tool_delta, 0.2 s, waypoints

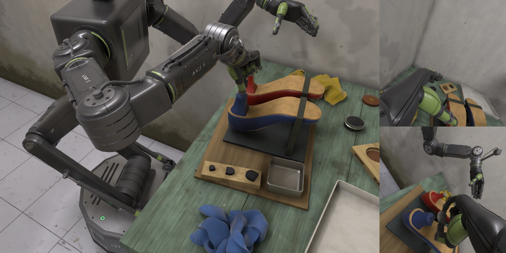R 158 485 689, 40 91 -9, 25 -2 97, 12, tips 18 27 106, 22 65 108, 6 45 63, -10 43 56, -22 42 51. L 321 409 881, -2 40 -92, -99 13 8, 96, tips 15 12 123, 21 -106 124, 4 -106 125, -13 -107 122, -28 -104 102. Base. Camera 1474, 0 68 74, 100 0 0

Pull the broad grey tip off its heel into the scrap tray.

R500499500500500500488t503518492i500481489m500500500r500499500l500500500 L500500500500500500500 B500500500
